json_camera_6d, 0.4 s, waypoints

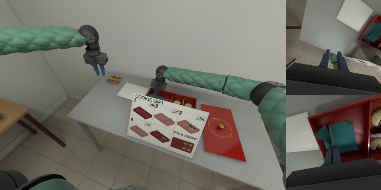R 101 -10 915, -12 65 75, 93 34 -14, 2. L -247 -129 695, 1 69 72, 99 10 -10, 24. Base. Head 9 46. Camera 1565, 0 -69 -72
{"right": {"position": [0.101, -0.010, 0.915], "rotation": [0.347, -0.683, 0.643, 0.930, 0.338, -0.142], "gripper": 0.002}, "left": {"position": [-0.247, -0.129, 0.695], "rotation": [0.141, -0.717, 0.683, 0.990, 0.098, -0.101], "gripper": 0.024}, "base": [0.000, 0.000, 0.000], "head": [0.149, 0.798]}

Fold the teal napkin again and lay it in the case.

{"right": {"position": [0.131, 0.018, 0.930], "rotation": [0.348, -0.678, 0.647, 0.882, 0.470, 0.018], "gripper": 0.000}, "left": {"position": [-0.248, -0.129, 0.695], "rotation": [0.141, -0.716, 0.684, 0.990, 0.102, -0.097], "gripper": 0.024}, "base": [0.000, 0.000, 0.000], "head": [0.148, 0.798]}
